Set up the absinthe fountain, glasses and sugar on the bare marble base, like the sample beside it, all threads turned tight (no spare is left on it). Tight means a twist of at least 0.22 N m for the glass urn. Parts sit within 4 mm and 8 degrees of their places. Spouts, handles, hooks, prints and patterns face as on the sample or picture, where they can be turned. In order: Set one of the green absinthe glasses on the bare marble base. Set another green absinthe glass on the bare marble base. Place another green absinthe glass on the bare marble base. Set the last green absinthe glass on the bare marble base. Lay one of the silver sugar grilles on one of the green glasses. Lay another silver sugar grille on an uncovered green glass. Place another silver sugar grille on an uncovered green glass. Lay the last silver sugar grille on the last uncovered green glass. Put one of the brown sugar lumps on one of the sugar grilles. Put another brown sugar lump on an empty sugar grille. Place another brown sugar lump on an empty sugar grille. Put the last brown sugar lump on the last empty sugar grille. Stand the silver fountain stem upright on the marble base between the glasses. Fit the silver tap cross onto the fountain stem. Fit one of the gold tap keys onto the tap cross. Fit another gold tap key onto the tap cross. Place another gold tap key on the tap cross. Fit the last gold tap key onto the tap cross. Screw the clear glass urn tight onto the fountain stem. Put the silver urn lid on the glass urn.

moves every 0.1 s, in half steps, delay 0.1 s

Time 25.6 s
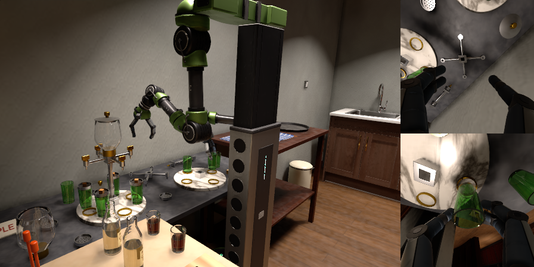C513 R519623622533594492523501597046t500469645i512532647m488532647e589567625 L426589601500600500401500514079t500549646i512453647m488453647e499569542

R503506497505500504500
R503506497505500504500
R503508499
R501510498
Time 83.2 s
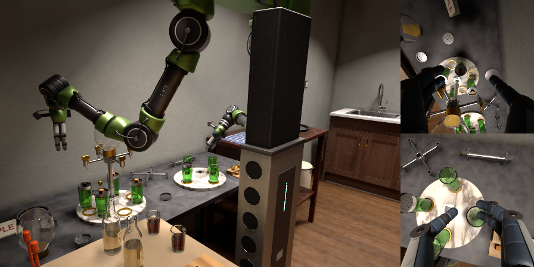C513 R515610619456587524547500588034t500474646i512525647m488525646e576567540 L365578508498600507456493590083t500550645i512451647m488451647e451559482

L477618415508480492500
L476622423
L479624431
L483622441497500503500
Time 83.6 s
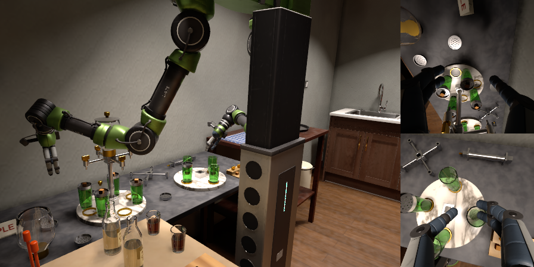C513 R515610619456587524547500588034t500474646i512525647m488525646e576567540 L361597495503599510447493585083t500550645i512451647m488451647e453560477

L490618450491504505500
L498616458487508505500
L504612465487512505500
L508610471488512504500
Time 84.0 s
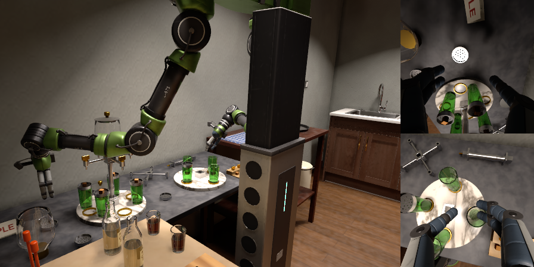C513 R515610619456587524547500588034t500474646i512525647m488525646e576567540 L359615488502600507449495586083t500550645i512451647m488451647e453560475

L509606478490510504500
L509598484492508503500
L506586492495504502500
L504564495
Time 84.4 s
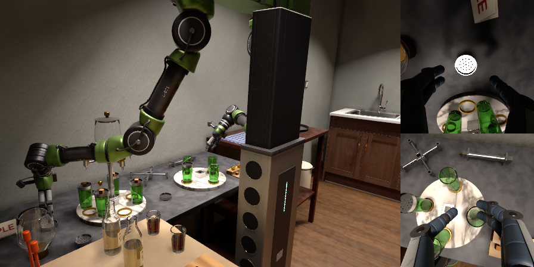C513 R515610619456587524547500588034t500474646i512525647m488525646e576567540 L360632484500600501454499589083t500550645i512451647m488451647e452559474

L503544499
hold
hold
hold
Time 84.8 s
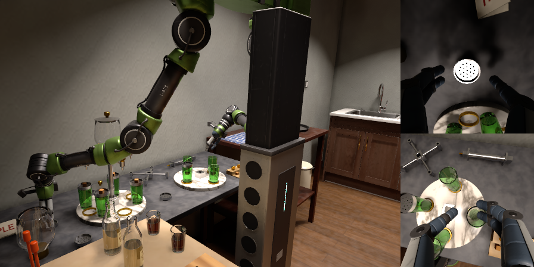C513 R515610619456587524547500588034t500474646i512525647m488525646e576567540 L360642483500600500455500589083t500550645i512451647m488451647e450558474

hold
hold
hold
L503506499t500494501i500505500m500504500
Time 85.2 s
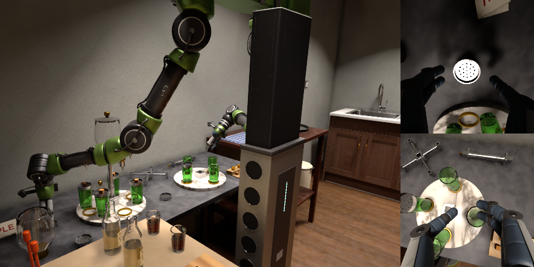C513 R515610619456587524547500588034t500474646i512525647m488525646e576567540 L360642483500600500455500589083t500550645i512451647m488451647e450558474

L503514499
L504524500500502500500t500494500i500505500m500504500
L502530501t500495500i500505500m500504500
L502528501t500495500i500505500m500504500
